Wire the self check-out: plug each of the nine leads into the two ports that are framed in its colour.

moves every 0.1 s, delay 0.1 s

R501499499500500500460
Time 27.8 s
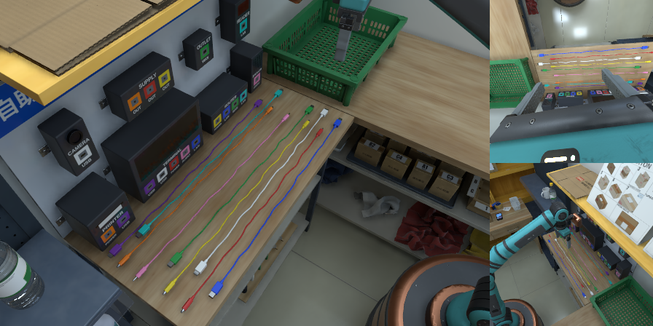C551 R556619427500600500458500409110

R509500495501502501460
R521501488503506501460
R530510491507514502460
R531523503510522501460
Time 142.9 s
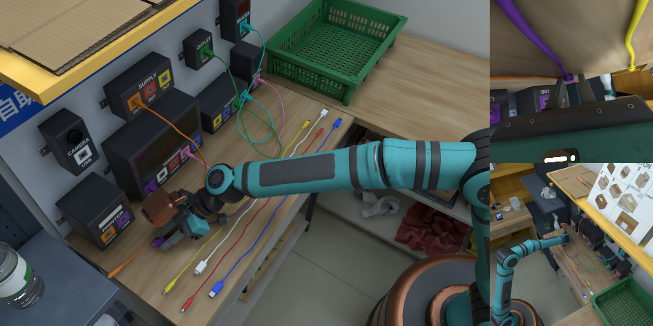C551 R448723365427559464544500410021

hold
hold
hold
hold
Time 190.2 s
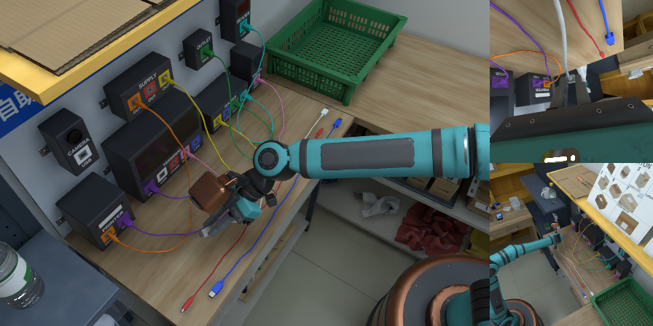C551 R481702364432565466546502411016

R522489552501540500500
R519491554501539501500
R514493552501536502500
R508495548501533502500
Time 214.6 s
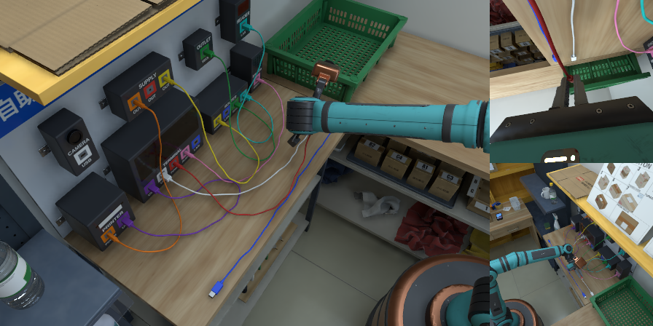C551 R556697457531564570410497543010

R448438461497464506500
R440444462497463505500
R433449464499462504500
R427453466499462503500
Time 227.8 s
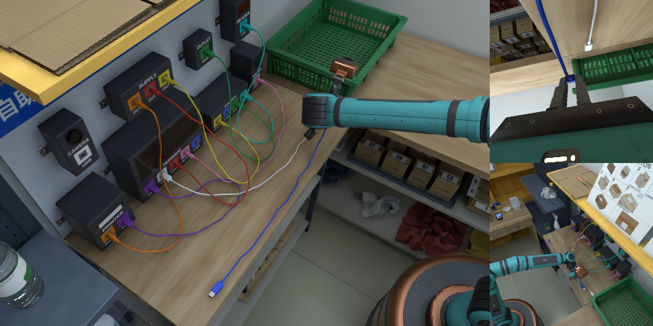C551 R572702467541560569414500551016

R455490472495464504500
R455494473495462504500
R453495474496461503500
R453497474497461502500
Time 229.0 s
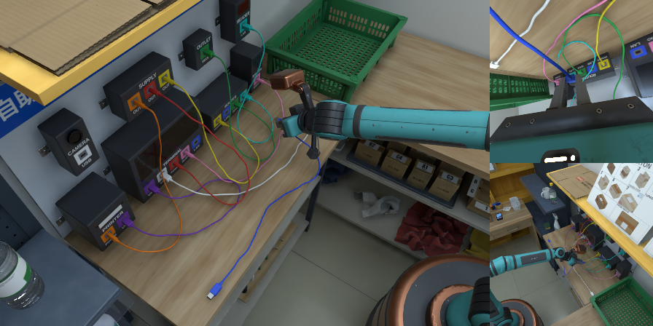C551 R526698447455565561418497442016

R459506513506476504500
R461507519505480504500
R455512530504486503500
R449516543
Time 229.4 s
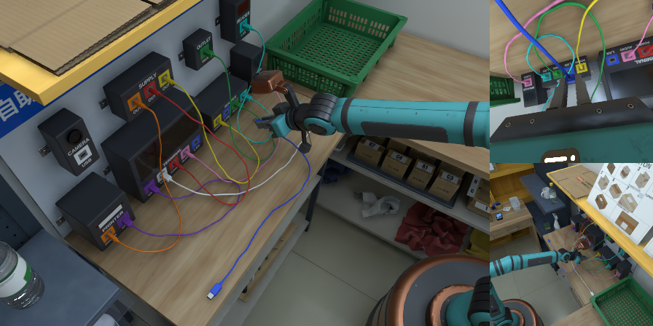C551 R512700449437561549438499421016

R455516547
R470512545
R489506534
R500500523
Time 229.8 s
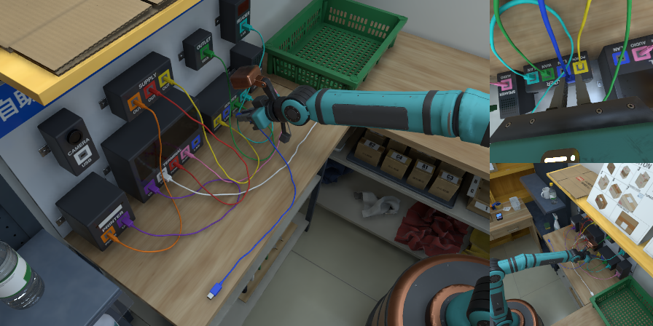C551 R498705462433559545444499417016

hold
R502499506
hold
hold
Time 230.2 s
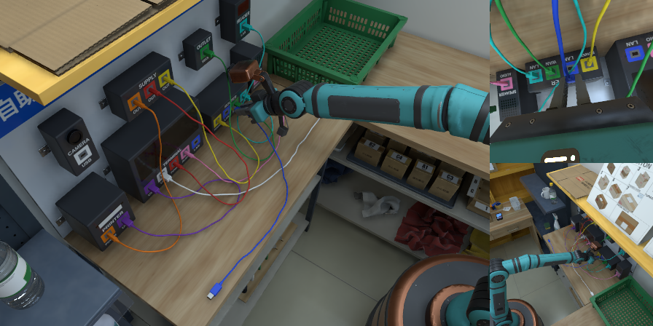C551 R498705468433559545444499417016

hold
R501498499
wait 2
R496503496
R491510493
R488519493
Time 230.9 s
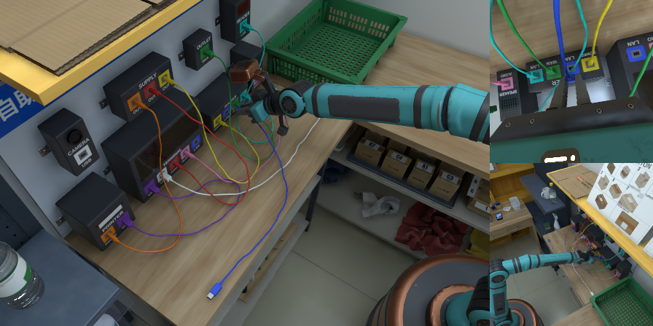C551 R498705469433559545444499417016

R489524496
R494521502
R497515507
R501507510
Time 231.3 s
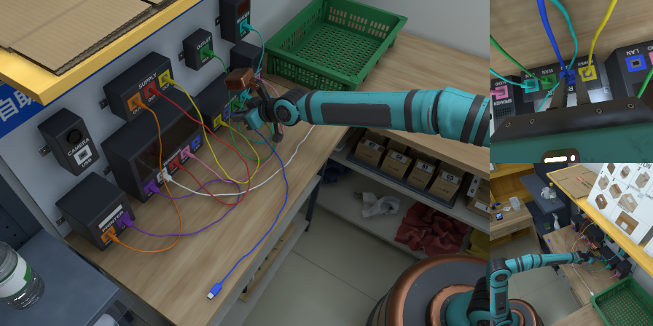C551 R494712467433559545444499417016

R502502510
R501500508
R499499506
R498499504
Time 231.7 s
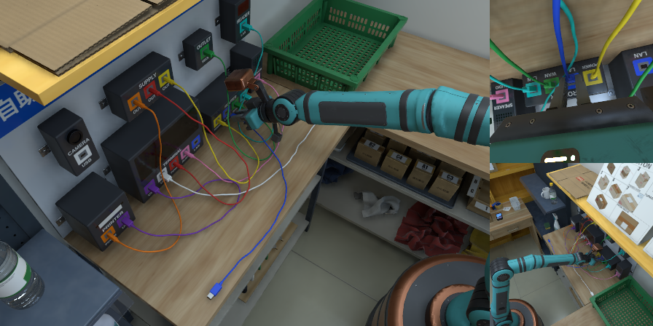C551 R494714470433559545444499417016

R496499503
R496498503
R496498502
R497498502
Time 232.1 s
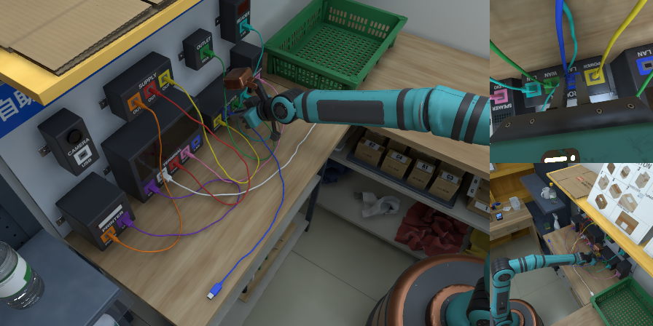C551 R493714472433559545444499417016

R497498502
hold
hold
hold
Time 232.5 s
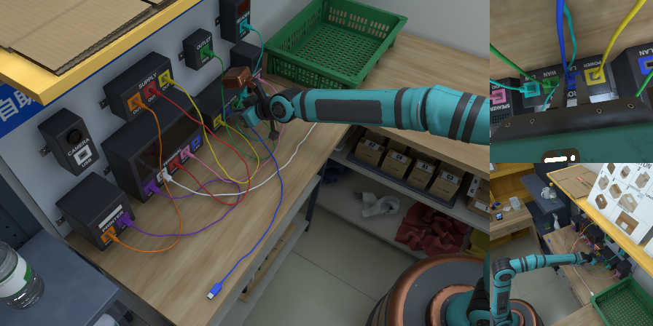C551 R492714472433559545444499417016

hold
R498499501
R496499502
R495499503
R494499504
R494499504
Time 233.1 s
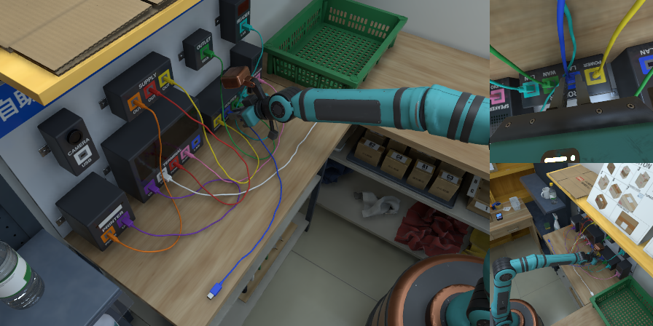C551 R492714473433559545444500417016

R493499504
R493499505
R492499505
hold
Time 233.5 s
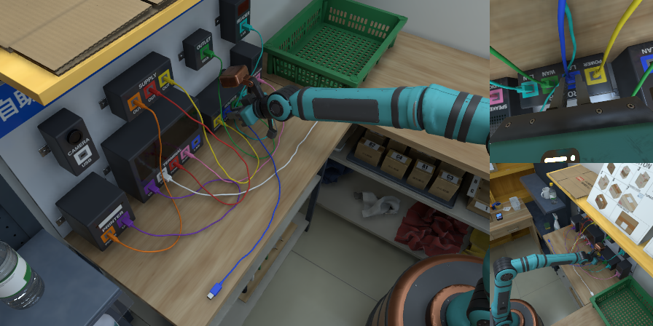C551 R491714474433560545444499417016

hold
hold
hold
R498499501
R500499499
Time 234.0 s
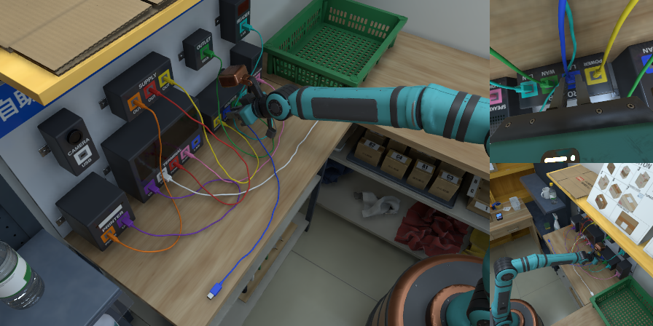C551 R490714474434560545444499417016

R501498499
R501498499501500501514
R501498499
hold
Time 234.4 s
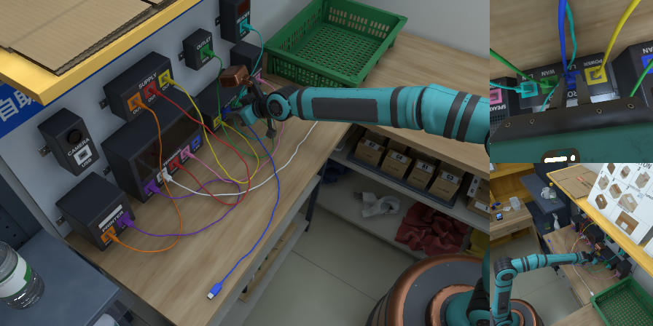C551 R490714474433559545444500417028

hold
R502498498
R504494497
R508489494
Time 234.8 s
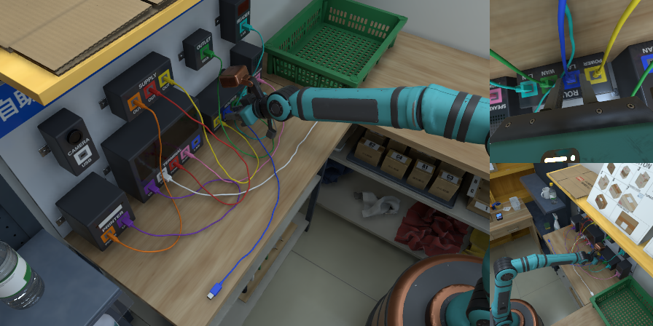C551 R490714474433559545444500417030

R518482487
R531476479
R545469468500497500500
R556464458500493499500
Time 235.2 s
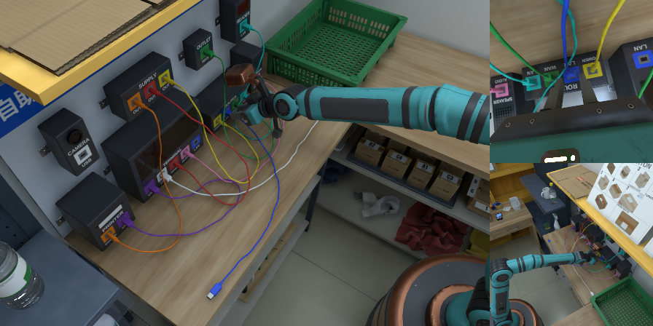C551 R496709470433559545444500417030

R558461446501487499500
R553462435501482499500
R537468421501477499500
R519475411500473498500
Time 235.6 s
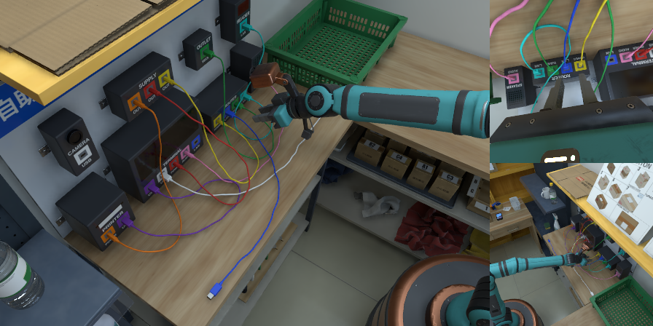C551 R513698454428559537455501411030

R499484404500469498500
R484491401500467498500
R475496401499466498500
R470498401499465498500
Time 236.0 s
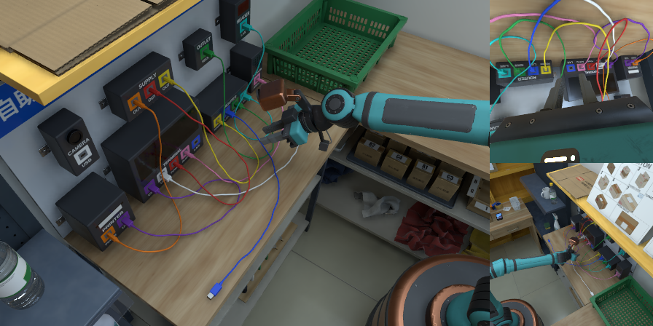C551 R514693429422560517480502402030

R469498401499465499500
R468499401499464499500
R469499400499464500500
R470499401499463500500
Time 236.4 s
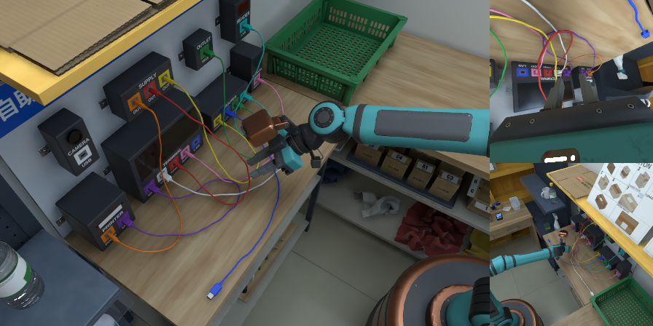C551 R504693396423562486520502402030

R471498401498463501500
R471499401498463501500
R471501402497463502500
R473507404497464501500
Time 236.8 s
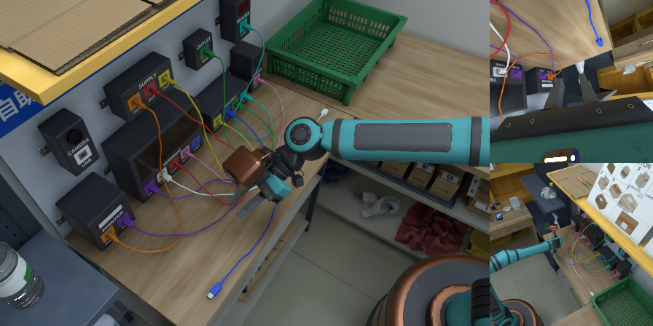C551 R495693367433561458555502416030

R475521412497469501500
R478537423497476500500
R484546445497485500500
R491546467
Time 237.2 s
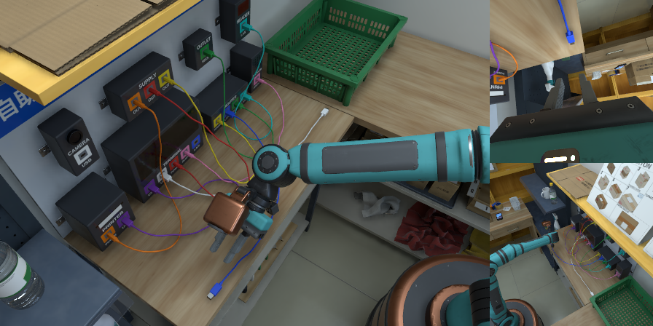C551 R487698343448560439576501436030

R496535485
R500524495
hold
R501505500
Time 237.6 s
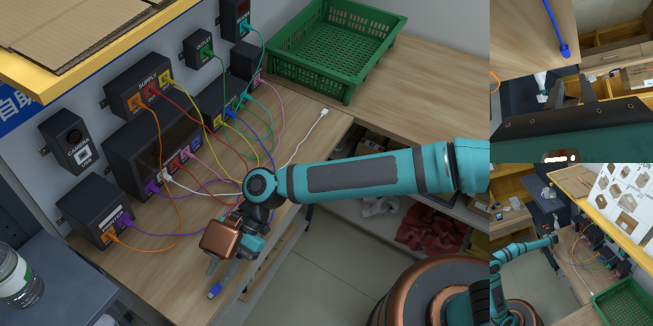C551 R485710335452558435581500441030

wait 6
R501499501
hold
hold
R502512501501500500500
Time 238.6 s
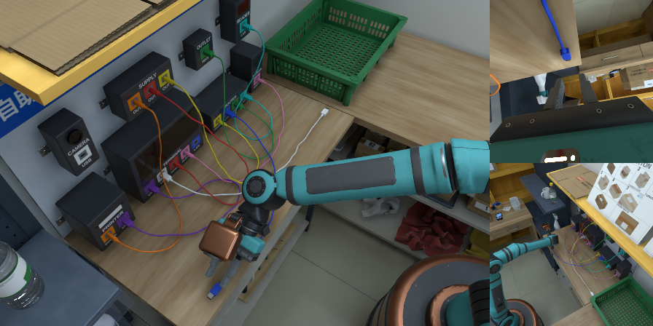C551 R485712335452558434581500441030

R502524501
R502532501
R501530500
R501522500
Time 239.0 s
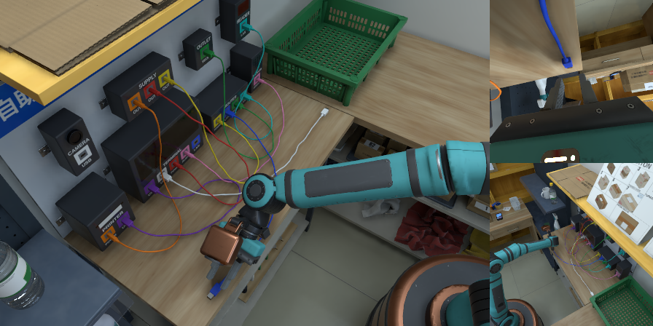C551 R485717335452559435581500441030

R501515500
R501508500
R501504500500500500470
hold
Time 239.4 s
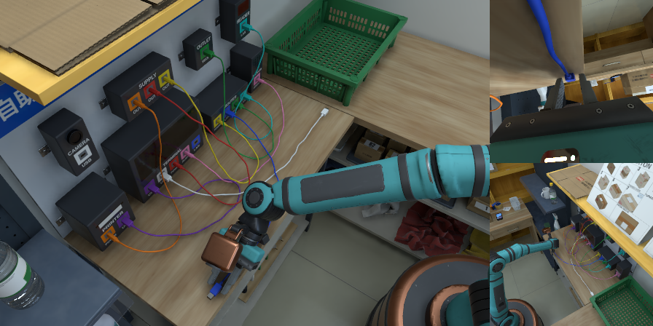C551 R485723335452559435581500441030

hold
hold
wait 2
R501482501
R502465503500502500500
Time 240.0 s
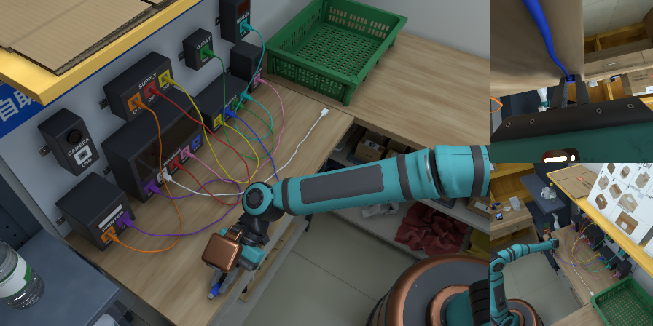C551 R485724335452559435581500441016

R506444512502508499500
R512435523504516499500
R519440538505525498500
R524451550505532497500
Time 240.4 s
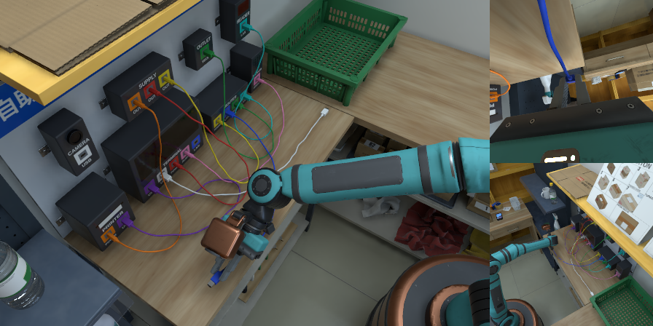C551 R487709339448561441575500434016

R525466560505537497500
R525478566504539496500
R523485570503540497500
R522490572502540498500
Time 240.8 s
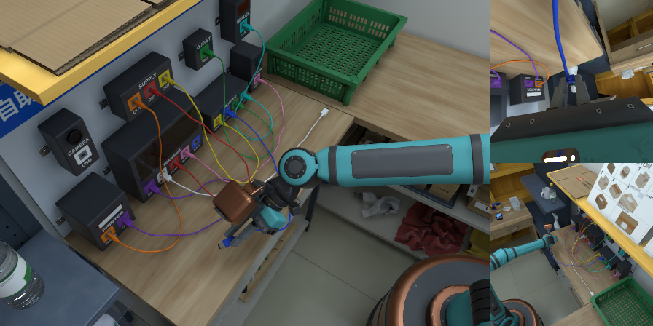C551 R494698356433565466546501411016

R520493574501541499500
R520495574501540501500
R519496572501539502500
R518497568501537503500
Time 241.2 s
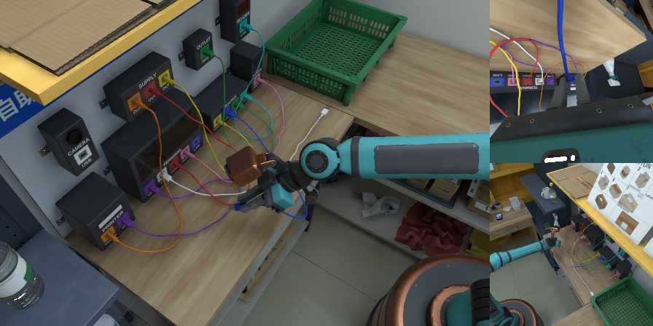C551 R499697375426567492511501401016

R516497563501534504500
R513498558501531504500
R509499554502528505500
R506499551502526505500
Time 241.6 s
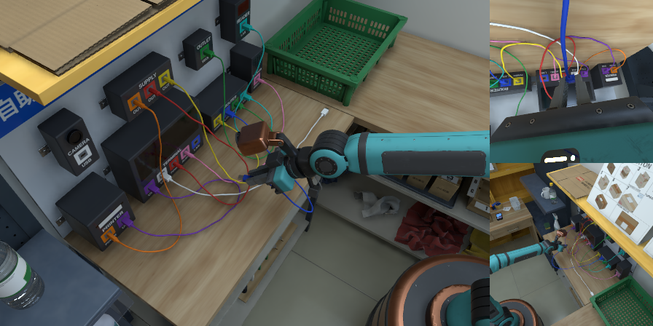C551 R505696397427564523471501404016

R500501550502523505500
R494503552501521505500
R479508557501515503500
R463514562501509502500
